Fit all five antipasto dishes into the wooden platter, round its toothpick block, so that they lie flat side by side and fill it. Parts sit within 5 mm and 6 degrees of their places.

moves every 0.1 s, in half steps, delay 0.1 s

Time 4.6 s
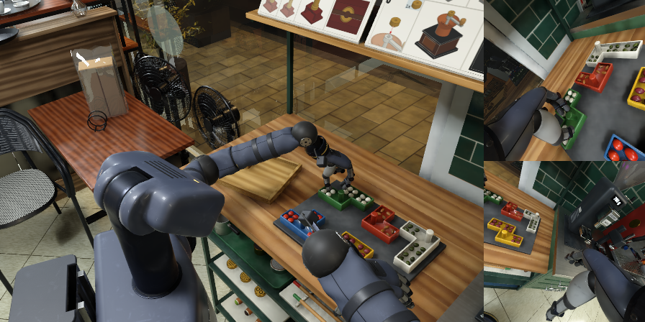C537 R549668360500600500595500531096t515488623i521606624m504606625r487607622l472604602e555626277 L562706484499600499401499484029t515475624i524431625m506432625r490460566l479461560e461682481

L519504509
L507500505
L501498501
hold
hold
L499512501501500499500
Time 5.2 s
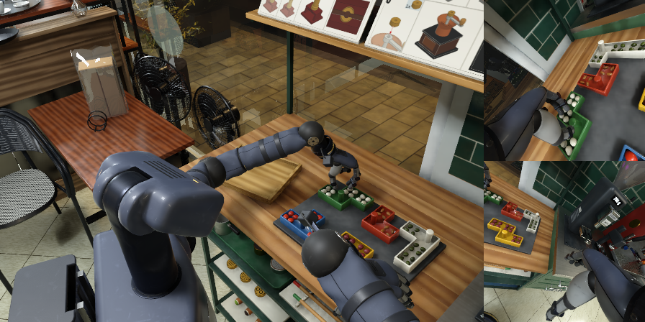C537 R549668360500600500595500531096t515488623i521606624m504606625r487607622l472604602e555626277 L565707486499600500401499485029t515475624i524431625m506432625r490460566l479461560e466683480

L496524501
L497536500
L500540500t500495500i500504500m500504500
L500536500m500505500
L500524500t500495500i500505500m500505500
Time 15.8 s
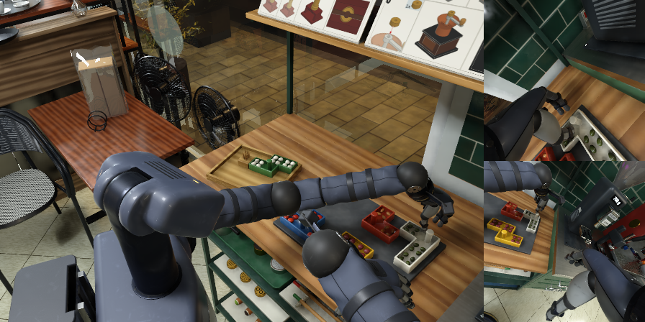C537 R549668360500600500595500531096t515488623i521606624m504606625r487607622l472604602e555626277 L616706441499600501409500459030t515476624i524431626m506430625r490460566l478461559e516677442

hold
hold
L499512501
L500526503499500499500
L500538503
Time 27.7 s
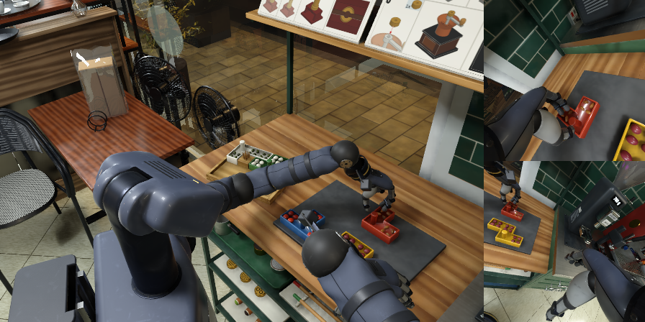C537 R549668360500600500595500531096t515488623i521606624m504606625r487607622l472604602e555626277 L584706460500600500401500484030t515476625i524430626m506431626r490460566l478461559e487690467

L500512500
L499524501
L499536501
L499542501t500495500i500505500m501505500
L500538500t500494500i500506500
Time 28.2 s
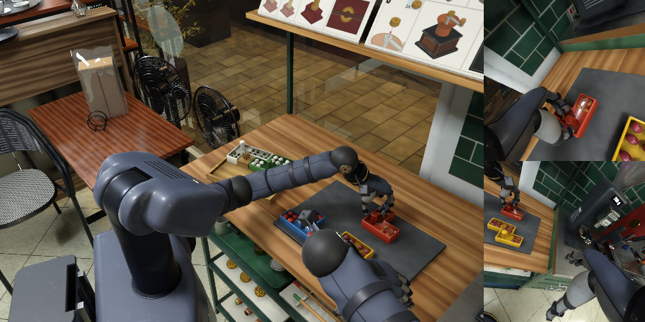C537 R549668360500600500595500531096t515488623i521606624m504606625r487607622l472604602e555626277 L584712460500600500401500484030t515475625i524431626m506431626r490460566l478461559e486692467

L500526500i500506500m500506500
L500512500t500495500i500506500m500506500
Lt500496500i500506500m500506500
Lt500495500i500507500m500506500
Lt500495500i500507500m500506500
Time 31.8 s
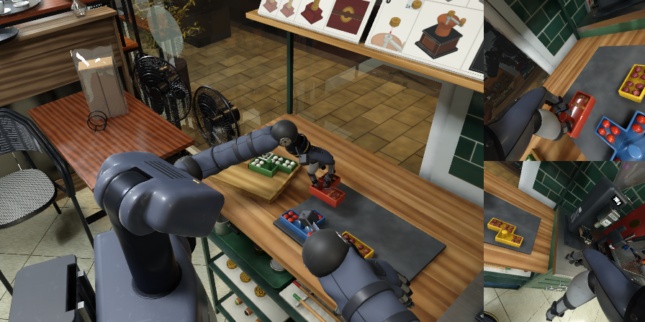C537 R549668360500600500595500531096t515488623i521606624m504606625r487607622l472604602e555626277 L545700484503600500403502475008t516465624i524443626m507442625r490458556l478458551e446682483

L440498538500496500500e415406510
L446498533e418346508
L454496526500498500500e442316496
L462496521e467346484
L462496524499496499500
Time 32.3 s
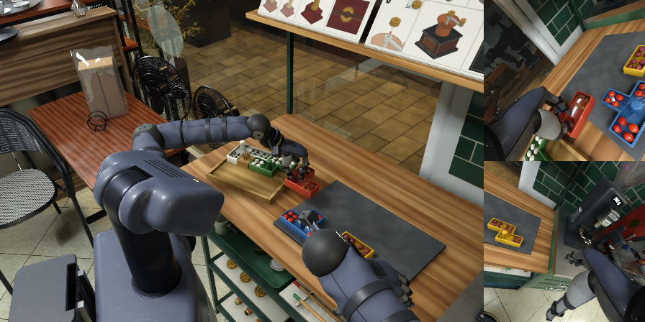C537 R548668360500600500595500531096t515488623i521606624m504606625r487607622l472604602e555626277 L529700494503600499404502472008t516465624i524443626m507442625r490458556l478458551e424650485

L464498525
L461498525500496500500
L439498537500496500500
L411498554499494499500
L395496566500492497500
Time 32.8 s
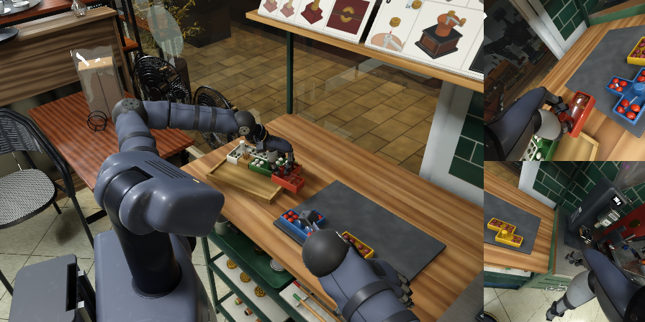C537 R549668360500600500595500531096t515488623i521606624m504606625r487607622l472604602e555626277 L517700501503600499405503470008t516465624i524443626m507442625r490458556l478458551e417630479

L391498567500492497500
L392498566500494500500
L392500566499494501500
L397504565497494500500
L400510562499494499500
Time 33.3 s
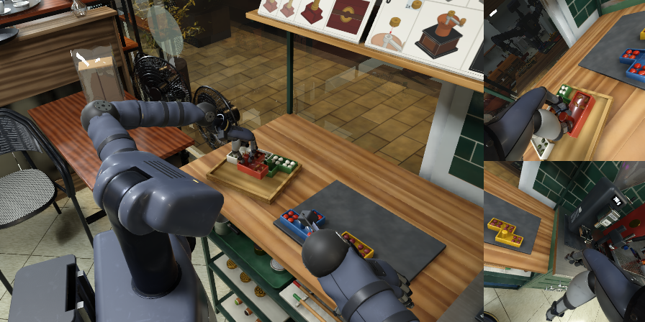C537 R549668360500600500595500531096t515488623i521606624m504606625r487607622l472604602e555626277 L488700519505600499407504463008t516465624i524443626m507442625r490458556l478458551e401627469

L411522554500494500500
L429536544500494500500
L455534528
L477522513
L491510502
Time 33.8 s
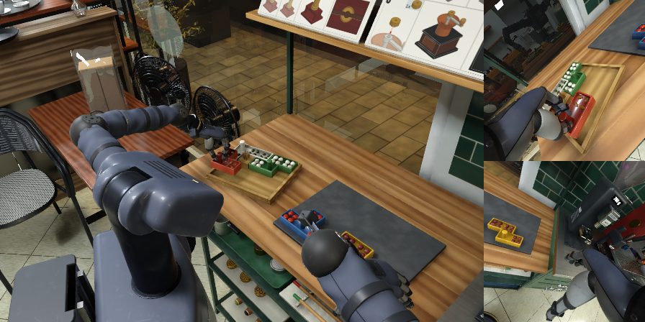C537 R548668360500600500595500531096t515488623i521606624m504606625r487607622l472604602e555626277 L467707532507600498409505458008t516465624i524443626m507442625r490458556l478458551e394635467

hold
L500498500
hold
hold
L501500499i498510496m499508497r500499500
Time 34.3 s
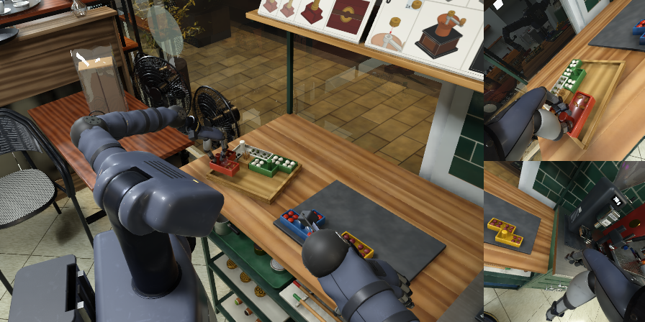C537 R549668360500600500595500531096t515488623i521606624m504606625r487607622l472604602e555626277 L466708533506600498409505458008t516465624i524443626m507442625r490458556l478458551e394636467

hold
L500508497500502500500
L499518499
L500524500
L500526500
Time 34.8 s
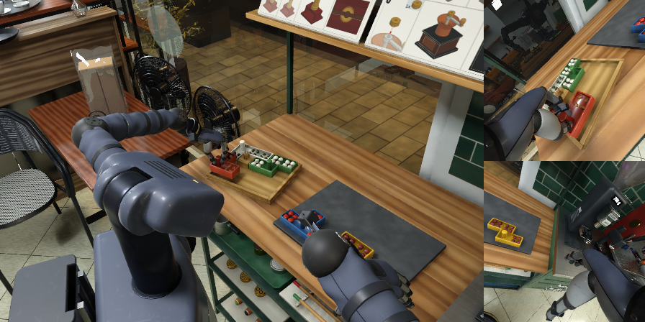C537 R549668360500600500595500531096t515488623i521606624m504606625r487607622l472604602e555626277 L466711532506600498409505459007t516465624i524444626m506443626r490457556l478458551e394637468

L500522500
L497516500
L497510500
L497506500
L500502500
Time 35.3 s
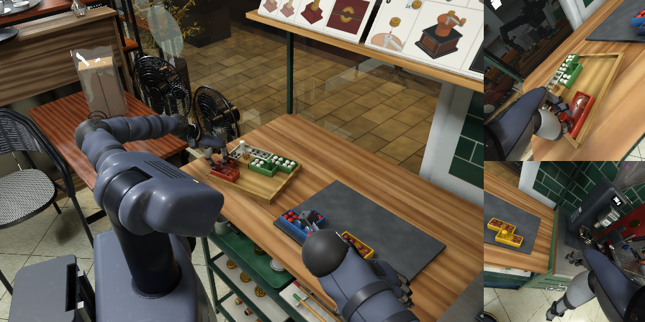C537 R549668360500600500595500531096t515488623i521606624m504606625r487607622l472604602e555626277 L466717533506600498409504459007t516465624i524444626m506443626r490457556l478458551e395639469

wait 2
Lt501489497i498506498m500505498
Lt500497499i500501499m500501499
Lt500501500i500499500m500499500
L499496499t500502500i500498500m500498500
L499490499t500503500i500497500m500497500
L500480500t500505500i500493500m500494500r500500501l500500501
L500454500t500508500i500489500m500490500r500502503l500502504
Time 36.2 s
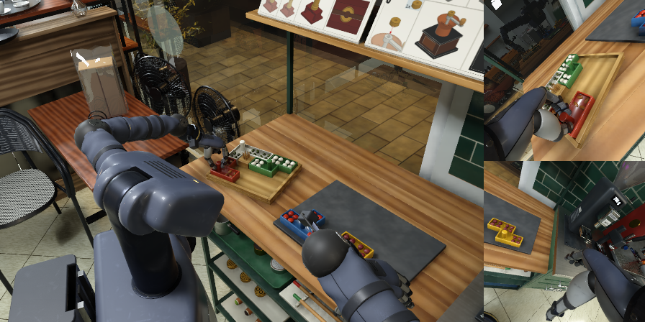C537 R549668360500600500595500531096t515488623i521606624m504606625r487607622l472604602e555626277 L466716533506600498409505459013t515468624i524441626m506440626r490457556l478458551e395639468

L500426497i499492500r500501503l500501503e493470487
L500412497m500496500r500502506l501502505e494464484
L501414499r500501504l500500503e495470486
L500440500m500500499r500500504l500500503e498482491
L500468500r500500502l501500502
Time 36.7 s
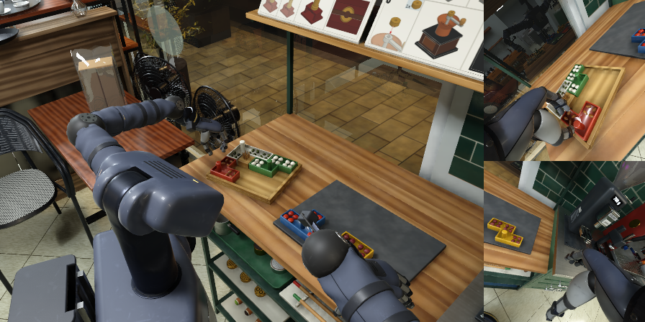C537 R549668360500600500595500531096t515488623i521606624m504606625r487607622l472604602e555626277 L466698532506600498409505459030t515476624i524431626m506430626r490459562l478460556e393632465

L500488500r500500502
Lr500500502
Lr500500502l500500501
hold
Ll500501501
L507500496500504500500
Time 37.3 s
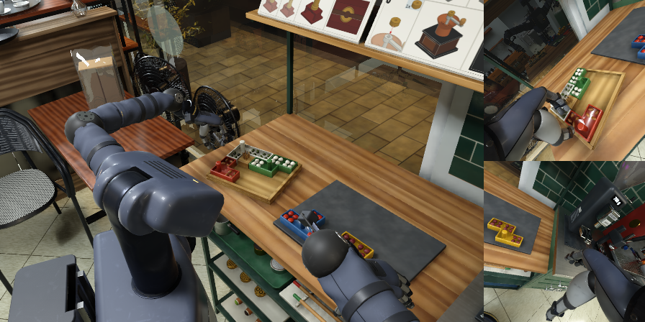C537 R549668360500600500595500531096t515488623i521606624m504606625r487607622l472604602e555626277 L466693532506600498409505459030t515476624i524431626m506431625r490459566l478460559e393631464

L526502487499510501500
L554504473496518504500
L580508454494528505500
L600512438495536507500
L612514421495542510500
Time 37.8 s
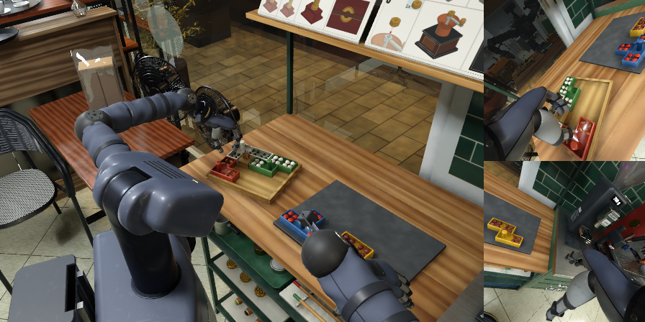C537 R549668360500600500595500531096t515488623i521606624m504606625r487607622l472604602e555626277 L479695525502600494403501475030t515476624i524431626m506431625r490459566l478461560e397633469

L617512403495548510500
L617512390495552507500
L611510382497552506500
L602506377500552506500
L587502379500550503500
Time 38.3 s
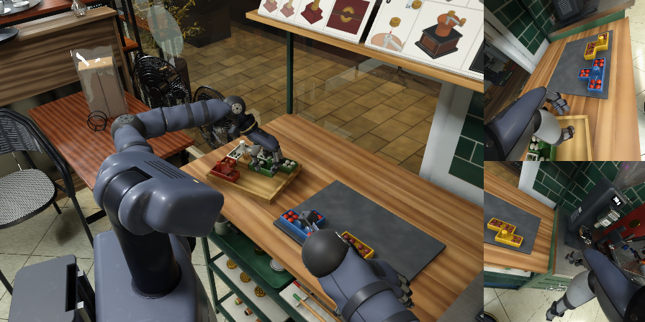C537 R549668360500600500595500531096t515488623i521606624m504606625r487607622l472604602e555626277 L509698497491599493402493521030t515476624i524431626m506430625r490459566l478461560e414644481

Re500500500 L574498386501544499500e577576522
L561492398504536496500e573584512
L546492411503530494500e568588503
L536486427503522492500e558580495
L527488440502516490500e550576489
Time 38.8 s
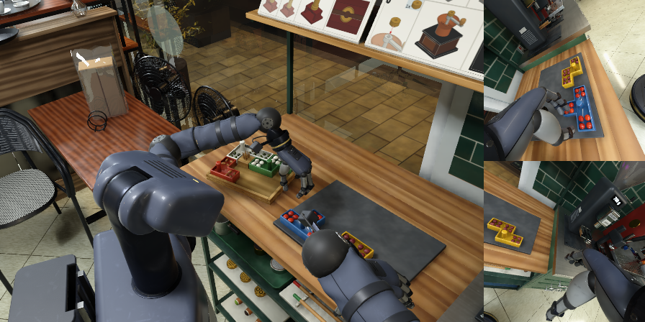C537 R549668360500600500595500531096t515488623i521606624m504606625r487607622l472604602e555626277 L527697470492600499416494553030t515476624i524431626m506430625r490459566l478461560e435666486

L518488454500510492500e543570485
L511490465502506493500e536562483
L508492476500502494500e528550483
L505496485499500496500e519540485
L502496490499500496500e512526489
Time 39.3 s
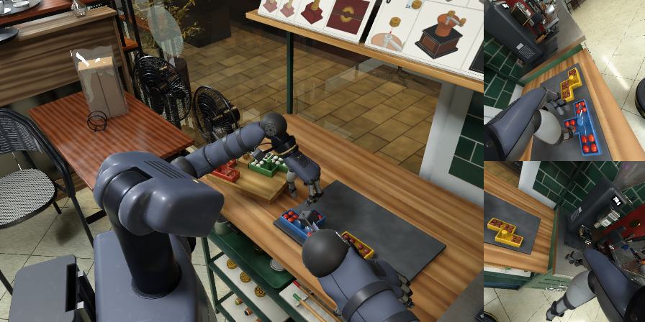C537 R549668360500600500595500531096t515488623i521606624m504606625r487607622l472604602e555626277 L531694460499600500419499559030t515476624i524431626m506430625r490459566l478461560e445683483

Le506514495
hold
hold
hold
L500510500
L500522500
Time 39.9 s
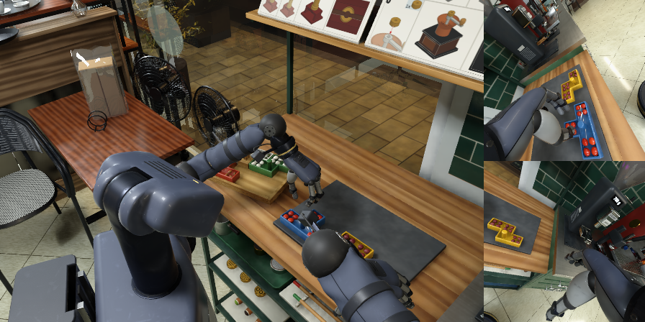C537 R549668360500600500595500531096t515488623i521606624m504606625r487607622l472604602e555626277 L531694459500600500419500559030t515476624i524431626m506430625r490459566l478461560e447687481

L500544500
L501558501
L501550501
L500530500
L500514500
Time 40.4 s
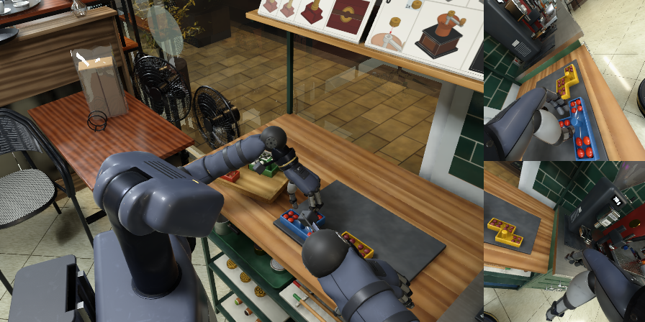C537 R549668360500600500595500531096t515488623i521606624m504606625r487607622l472604602e555626277 L531705460500600500419500559030t515476624i524431626m506430625r490459566l478461560e443691479

hold
hold
hold
L500512500
L500524500
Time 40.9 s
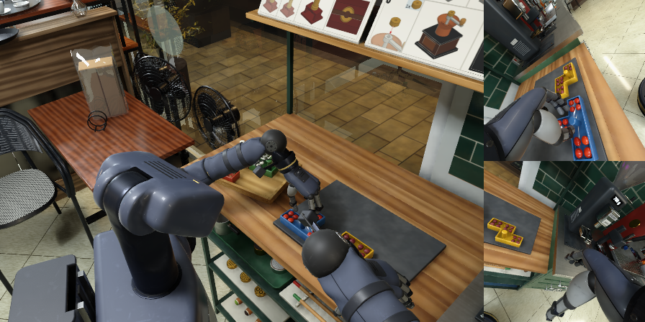C537 R549668360500600500595500531096t515488623i521606624m504606625r487607622l472604602e555626277 L532707460500600500419500559030t515476624i524431626m506430625r490459566l478461560e443691479

L499536499501500501500
L499540499t500496500i500505500m500504500
L500534500t500495500i500506500
L500524500t500495500i500506500m500504500
L500512500t500495500i500506500m500504500
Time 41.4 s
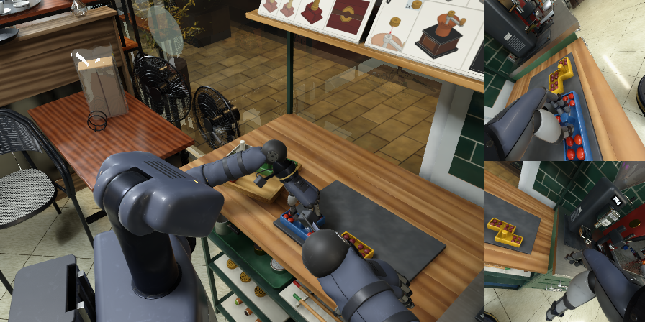C537 R549668360500600500595500531096t515488623i521606624m504606625r487607622l472604602e555626277 L531716460499600500419499559022t515472624i524436626m506434625r490459566l478461560e440694477

Lt500496500i500506500m500504500
L500500500t500496500i500506500m500504500
Lt500496500i500506500m500505500
Lt499495500i500501499m500505500
Lt499500500m500505500
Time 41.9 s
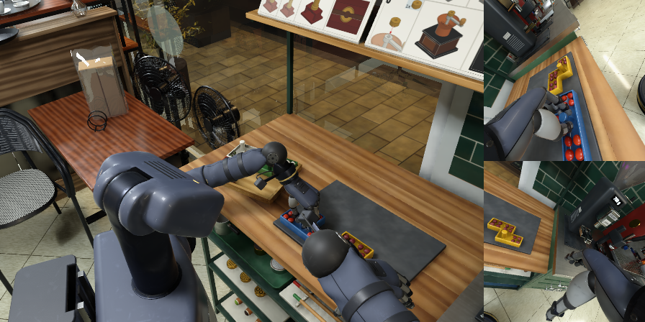C537 R549668360500600500595500531096t515488623i521606624m504606625r487607622l472604602e555626277 L532717459499600500419499559011t516467625i524442627m506440625r490459566l478461560e440695477

Lt500494498i499506498m500502499r500500499
Lt501489496i498510498m500504497r500500497l501500497
Lt501486495i498510497m499506496
Lt501488496i498508497m499505497r500500497
Lr500500497l501499497
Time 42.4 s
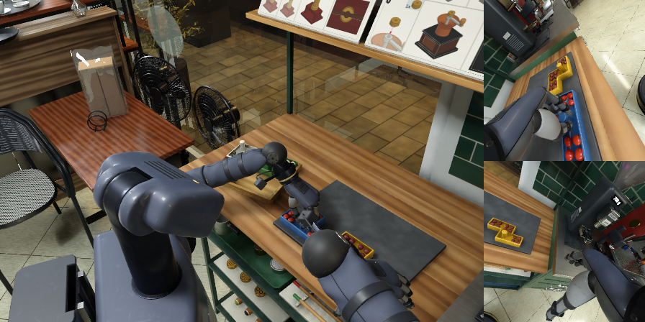C537 R549668360500600500595500531096t515488623i521606624m504606625r487607622l472604602e555626277 L531717459499600500419499559008t515465624i524444626m506441625r490459564l479461557e440695477

hold
L500492500r500500497l501499498
L500482500t501488496r500500497l500500498
L500462500t502487496i498508498m500506498l500500498
L500448500t502485495i498509497m500507497r500499497l500500498
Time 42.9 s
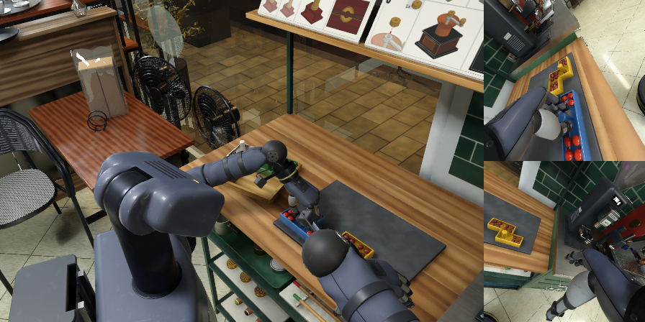C537 R549668360500600500595500531096t515488623i521606624m504606625r487607622l472604602e555626277 L531715460499600500419499559008t515465624i524444626m506441625r490460559l479460553e440694477

L500446497t502484494i498510496l500499498
L500458497
L500476500r500499499l500499499
Li498509497
hold
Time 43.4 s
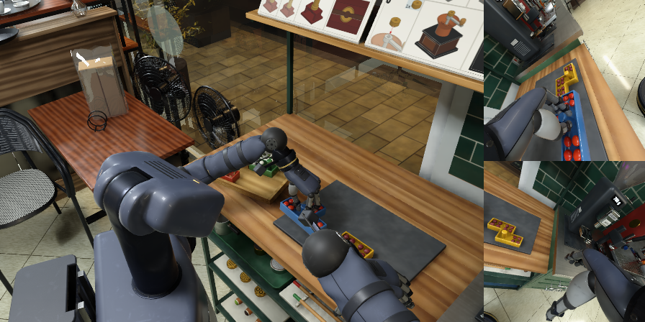C537 R549668360500600500595500531096t515488623i521606624m504606625r487607622l472604602e555626277 L532705460499600500419499559007t515464624i524445625m506441625r490458557l478459551e443690480

Lt503484495r499499499l500499500
hold
L499498501501498499500
L497498506501494499500
L495496515500484500500
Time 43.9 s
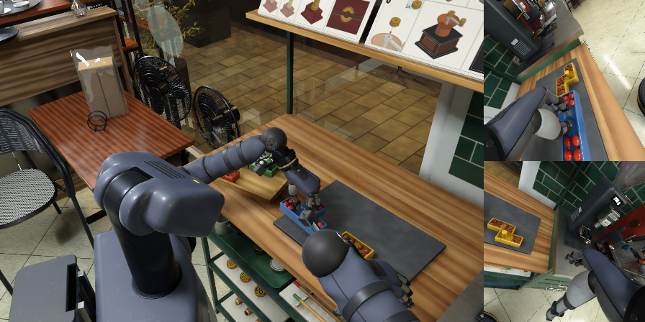C537 R549668360500600500595500531096t515488623i521606624m504606625r487607622l472604602e555626277 L531705460500600501418499558007t515464624i524445626m506441625r490457556l478458551e443690480

L493496525500474500500
L487498536503462500500
L484498545503452500500e459490500
L482498552503448500500e459496497
L484498553504446499500
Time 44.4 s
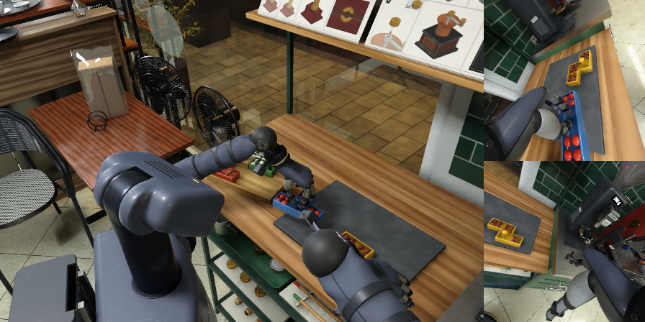C537 R549668360500600500595500531096t515488623i521606624m504606625r487607622l472604602e555626277 L528705469499600501404499528007t515464624i524445626m506441625r490457556l478458551e435688480

L483498556506444500500
L484496553506444500500
L484496553504446499500
L482496554504446499500m500508496
L482498554504444499500
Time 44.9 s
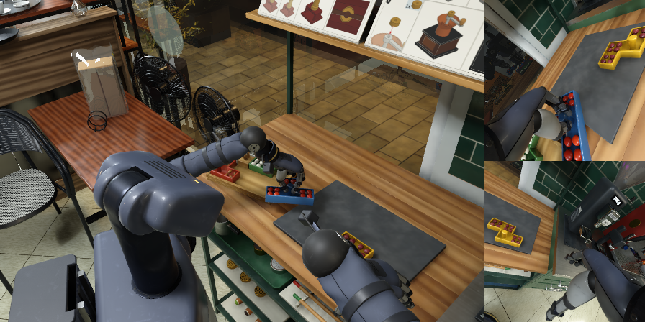C537 R549668360500600500595500531096t515488623i521606624m504606625r487607622l472604602e555626277 L524705484498600504403499478007t515464624i524445626m506441625r490457556l478458551e428688479

L484498553504444499500
L484498553506446500500
L482498554506446500500
L482498554506446497500
L484496553506444497500
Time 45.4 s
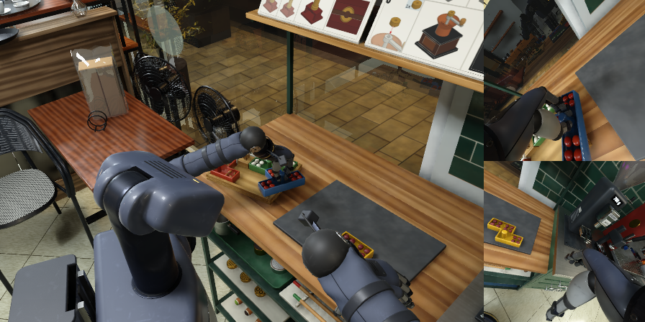C537 R549668360500600500595500531096t515488623i521606624m504606625r487607622l472604602e555626277 L519705499497600506426502432007t515464624i524445626m506441625r490457556l478458551e427687479

L485498552506446497500
L485502549506450497500
L486508540504458499500
L489512532503468500500
L493512520503480500500
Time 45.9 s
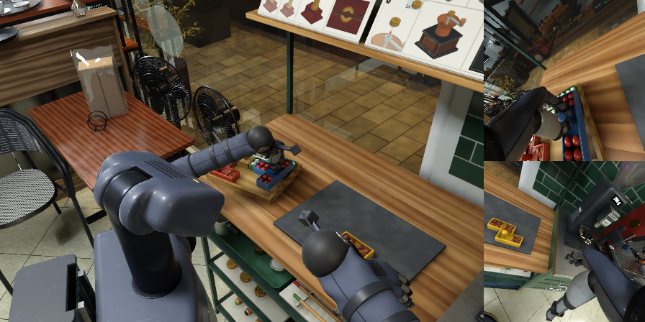C537 R549668360500600500595500531096t515488623i521606624m504606625r487607622l472604602e555626277 L515706512496600508463506407007t515464624i524445626m506441625r490457556l478458551e431687480

L497506508503490500500
L499502501
L499498499
hold
hold
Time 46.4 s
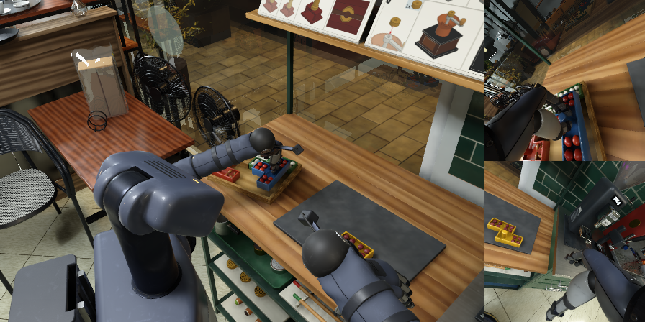C537 R549668360500600500595500531096t515488623i521606624m504606625r487607622l472604602e555626277 L514708514495599509470507405007t515464624i524445626m506441625r490457556l478458551e433688479

hold
L500498497499502501500
L500500497
L500504500500502500500
L500512500
L499518499500502500500
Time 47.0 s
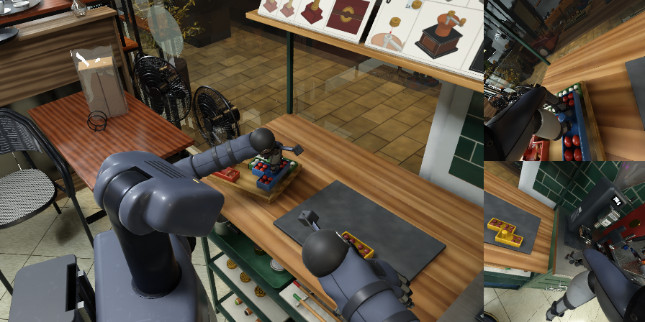C537 R549668360500600500595500531096t515488623i521606624m504606625r487607622l472604602e555626277 L514709514495599509469507405007t515464624i524445626m506441625r490457556l478458551e432688479

L499522499
L499524499
L501520499
L501516499t504484494
L500510500
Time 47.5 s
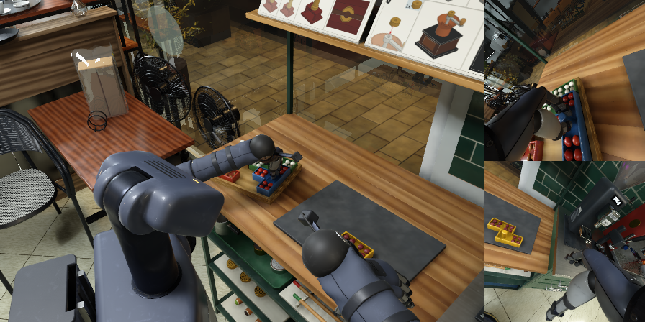C537 R549668360500600500595500531096t515488623i521606624m504606625r487607622l472604602e555626277 L514715514495600508468506406007t515464624i524445626m506441625r490457556l478458551e431691478

L499506499
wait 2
L500498500t502488496i498508497m500507497
Lt501496499i499503499m500502499
Lt500501500i500499500m500499500
L500496500t500502500i500498500m500498500
L500492500t500503500i500497500m500497500
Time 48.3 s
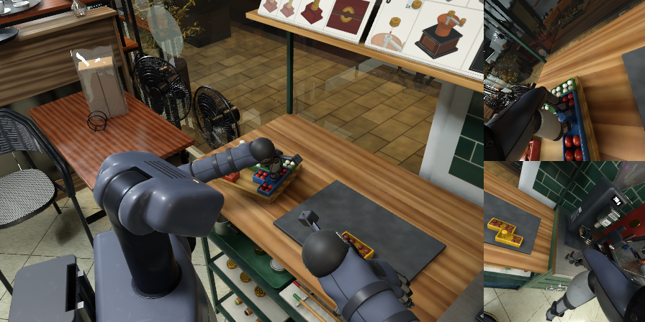C537 R549668360500600500595500531096t515488623i521606624m504606625r487607622l472604602e555626277 L514717514495600509468506406009t516466624i525444626m506440625r490457556l478458551e431692477

L499484499t500503500i500496500m500496500
L500468497t500509500i499488499m500491500r500500503l501502503
L503454494t500507500m500494500r500501504l500501503
L509458481499506501500r500502507l501502505
L519472461499514501500i500498500r500501504l500501503
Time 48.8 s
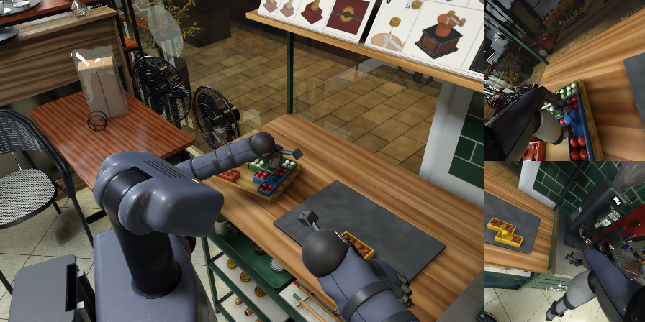C537 R549668360500600500595500531096t515488623i521606624m504606625r487607622l472604602e555626277 L515710513495599509468507406027t516474624i524433625m506431625r490458559l478459553e432689479

L533486435499524501500r500499503
L545496410497532503500r500500502l500500502
L553500392496538501500r500500502
L557502382496540501500
L559502381496542501500r500501501l501500502
